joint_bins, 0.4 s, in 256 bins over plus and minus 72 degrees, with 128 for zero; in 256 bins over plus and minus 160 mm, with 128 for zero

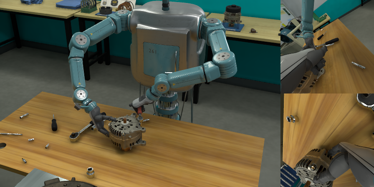R joints 90 28 -130 65 5 37 -114, 569 -72 94, 12 99 0, 1 0 -100, 81, tips 20 -1 125, 20 95 127, 3 94 125. L joints 88 28 -104 98 84 -40 3, 439 12 97, -14 2 -99, -35 94 7, 0, tips 55 -100 78, 24 -43 56, 5 -40 53. Torso joints 289. Base. Camera 1671 512 958, -81 -33 -48, -38 93 -1

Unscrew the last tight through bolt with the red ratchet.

128 128 128 127 128 128 128 174 128 128 128 128 128 128 128 128 128 118 132 146 104 167 84 30 0 128 128 128 128 128 128 128 128 128 128 128 128 128
